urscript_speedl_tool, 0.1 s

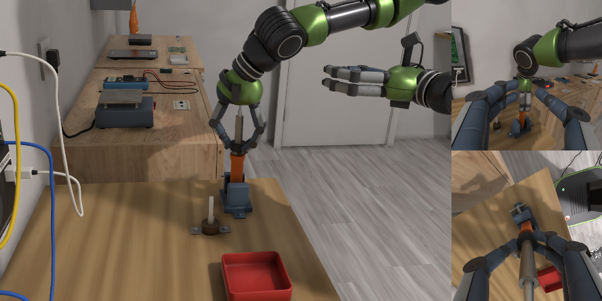R 38 349 840, 2 100 1, 98 -2 -21, 21, tips 0 -20 144, 12 18 146, -12 17 146. L 199 184 776, -92 -1 39, 39 1 92, 26, tips 0 22 145, 12 -21 146, -12 -21 146. Camera 491, 1 40 92, 100 -4 0

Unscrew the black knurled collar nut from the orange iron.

speedl(in_tool([0.000, 0.000, 0.000, 0.00, 0.00, 0.00]), a=5) # right
rq_move(243) # right
set_thumb([0.000, 0.000, 0.000]) # right
set_index([0.000, 0.000, 0.000]) # right
set_middle([0.000, 0.000, 0.000]) # right
speedl(in_tool([0.000, 0.000, 0.000, 0.00, 0.00, 0.00]), a=5) # left
rq_move(203) # left
set_thumb([0.000, 0.000, 0.000]) # left
set_index([0.000, 0.000, 0.000]) # left
set_middle([0.000, 0.000, 0.000]) # left
